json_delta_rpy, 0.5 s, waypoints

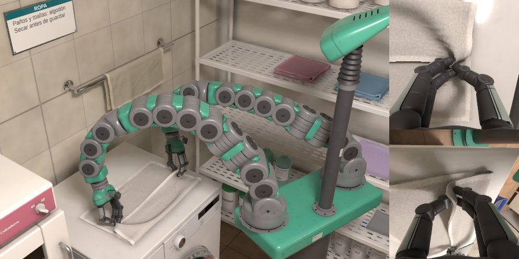R 432 349 880, -35 4 -94, -87 -39 30, 0, tips 0 -6 146, 12 6 148, -12 5 147. L 315 698 877, -29 -11 -95, -36 93 0, 0, tips 0 5 144, 12 -8 147, -12 2 144. Camera -899 1138 2051, 71 -46 -53, -55 -84 0

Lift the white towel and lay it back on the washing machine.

{"right": {"grip": 0.26, "thumb": {"thumb_x": 0.0, "thumb_y": -19.0, "thumb_z": -0.6}, "index": {"index_x": 0.0, "index_y": 17.7, "index_z": -1.4}, "middle": {"middle_x": 0.0, "middle_y": 19.7, "middle_z": -0.4}}, "left": {"grip": 0.26, "thumb": {"thumb_x": 0.0, "thumb_y": 20.7, "thumb_z": 2.0}, "index": {"index_x": 0.0, "index_y": -16.2, "index_z": -0.1}, "middle": {"middle_x": 0.0, "middle_y": -26.2, "middle_z": 3.3}}}
